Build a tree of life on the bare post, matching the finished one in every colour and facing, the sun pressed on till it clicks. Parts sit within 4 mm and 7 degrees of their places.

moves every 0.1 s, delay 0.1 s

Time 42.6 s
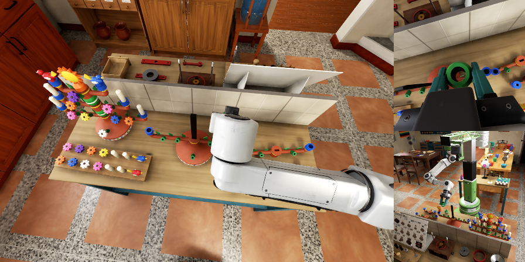C563 R524606319512578562598500481045e596566246 E520563

R460471512502507500500e459493537
R456481503503511499500
R458490496503512499500
R468500493503510499500
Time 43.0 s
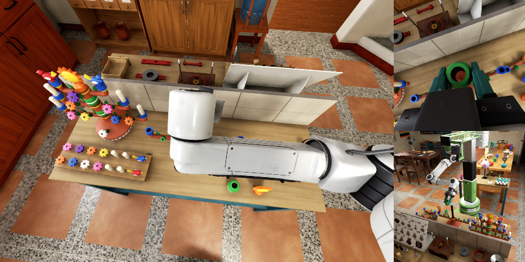C563 R508596323519576562595500470045e580563261 E520563

R481504494502506499500
R491504497
hold
R500500499
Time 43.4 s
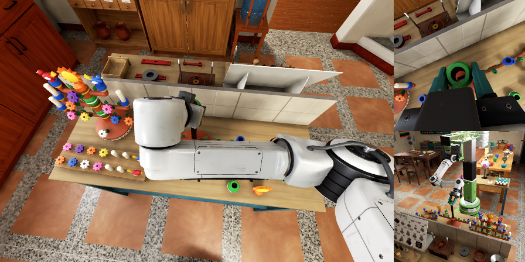C563 R500597321525574562593500463045e568566265 E520563

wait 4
R500500500
hold
hold
hold
R500504499e501499500
R500508499501500500500e501501499
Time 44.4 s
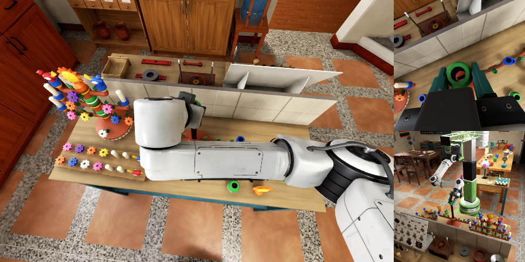C563 R500597321525574562593500463045e568566265 E520563

R500510499e501503498
R500512499e500505497
R500519500e500507495
R500528500e500510493
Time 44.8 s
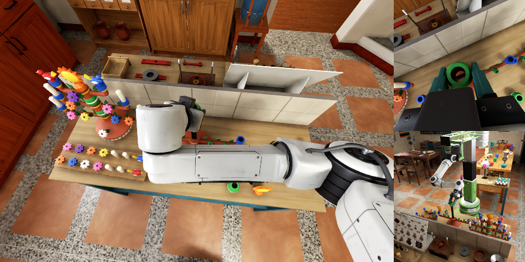C563 R500601321525574563593500463045e568567264 E520563

R500537500e499513492
R500544500e498515491
R500546500e497515490
R500546499e495515490
